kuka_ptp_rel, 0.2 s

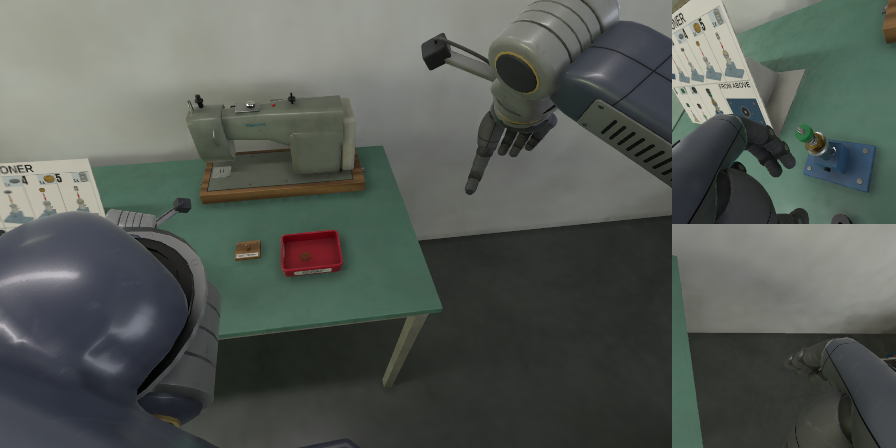R joints -1 106 -82 72 67 -92 71, 539 82 444, 0 0 -100, 100 0 0, 96, tips 15 -12 123, 21 106 124, 4 106 125, -13 107 122, -28 104 102. L joints -46 -37 95 102 11 -76 46, 193 621 148, 1 2 -100, -7 -100 -2, 37, tips 15 -21 124, 24 -73 125, 6 -73 125, -10 -40 66, -21 -39 60. Torso joints 692. Camera 96 47 750, 53 38 -76, 58 -82 0

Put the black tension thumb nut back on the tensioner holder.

R: PTP_REL {A1 -0.21, A2 -0.03, A3 -0.09, A4 -0.25, A5 -0.04, A6 0.03, A7 -0.06}
L: PTP_REL {A1 3.03, A2 6.89, A3 -4.49, A4 -2.86, A5 -10.35, A6 0.55, A7 8.02}
L: GRIP(37.5)
